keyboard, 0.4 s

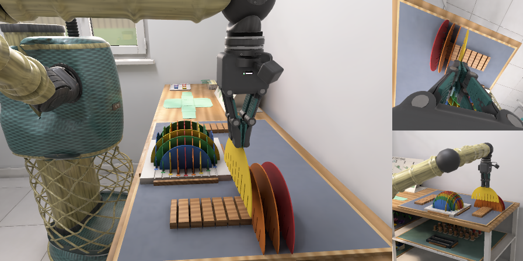R 79 175 406, 1 100 0, -99 1 -11, 2. Camera 364, 0 38 93, 100 1 0

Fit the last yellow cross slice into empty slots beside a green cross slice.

> a32 r56 w73 q24 x2
